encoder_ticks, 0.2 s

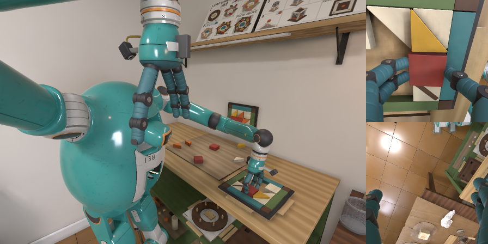R joints 121 84 -70 112 127 -109 -28, 327 -250 451, 0 0 -100, 0 100 0, 126, tips 0 -75 146, 12 74 147, -12 74 147. L joints 59 42 -47 83 -111 96 -75, 491 200 44, -9 -4 -100, -47 -88 8, 47, tips 0 32 145, 12 -32 146, -12 -32 147. Torso joints 482. Base. Camera 472 -506 534, -38 88 -28, 92 39 0
3425,3006,1253,3319,3496,810,1726,126,0,-75,146,12,74,147,-12,74,147,2720,2530,1513,2989,787,3141,1198,47,0,32,145,12,-32,146,-12,-32,147,482,0,0,2048

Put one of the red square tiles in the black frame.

3424,3006,1253,3319,3496,810,1726,126,0,-75,146,12,74,147,-12,74,147,2719,2528,1511,2988,784,3138,1199,32,0,22,143,12,-23,145,-12,-23,145,482,0,0,2048
